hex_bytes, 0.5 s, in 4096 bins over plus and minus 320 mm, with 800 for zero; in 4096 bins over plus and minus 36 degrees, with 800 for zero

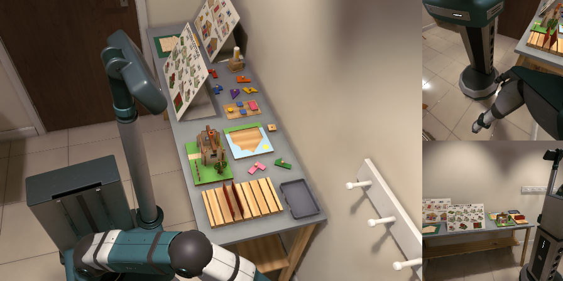R 101 1195 259, -38 80 -46, -37 32 87, 71, tips 15 -12 123, 15 106 124, 6 44 74. Base. Camera 2072, 1 76 65, 100 -1 0

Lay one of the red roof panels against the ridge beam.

7FF8057FF800800800405800800800800800800800800800800800B3B
